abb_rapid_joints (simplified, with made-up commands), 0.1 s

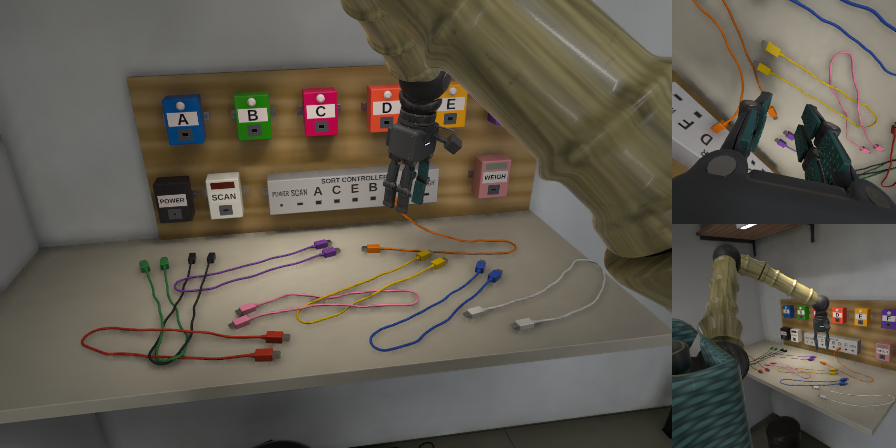R joints 133 17 -80 111 64 -56 -81, 313 -827 158, 10 -9 -99, 61 79 -1, 42. Torso joints 609. Base. Camera 386 39 527, 6 -89 -44, -100 -6 -3
MoveAbsJ [132.7,17.3,-80.5,110.5,63.6,-56.1,-81.2], v10, fine, tool0;
g_MoveTo 41.8;
Set_torso [609.4];
Set_base [0.0,0.0,0.0];

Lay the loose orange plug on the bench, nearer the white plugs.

MoveAbsJ [133.4,21.8,-76.9,104.8,58.9,-55.8,-95.1], v300, fine, tool0;
Set_torso [608.4];
